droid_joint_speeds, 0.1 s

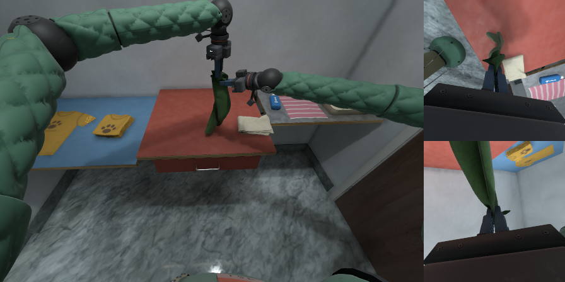R joints 84 54 -89 113 -120 16 -153, 837 -96 474, 59 76 -29, -79 61 1, 5. L joints 101 17 -92 83 100 -92 -63, 846 -74 507, 0 -1 -100, 79 -61 1, 5. Torso joints 766. Base. Head -3 45. Camera 148 -8 810, 70 -4 -72, -5 -100 0

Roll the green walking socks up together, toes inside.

[0.00, 0.00, 0.00, 0.00, 0.00, 0.00, 0.00, 1.00, 0.00, 0.00, 0.00, 0.00, 0.00, 0.00, 0.00, 0.95, 0.000, 0.000, 0.000, 0.00, 0.00, 0.00]
